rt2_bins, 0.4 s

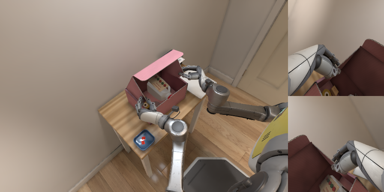R 558 -160 203, 89 38 -24, 41 -91 9, 3, tips 17 41 134, 26 61 136, 7 59 135, -11 46 60. L 576 106 204, 83 -50 -23, -53 -84 -9, 3, tips 17 -40 134, 25 -60 136, 6 -58 136, -11 -58 131. Base. Camera 201 370 860, 48 -35 -81, -68 -73 -9

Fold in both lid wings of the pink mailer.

0 127 128 126 128 128 128 255 128 128 128 128 127 128 128 128 128 128 128 128 128 128 126 128 128 128 255 128 129 128 129 127 129 128 128 128 128 129 128 128 128 128
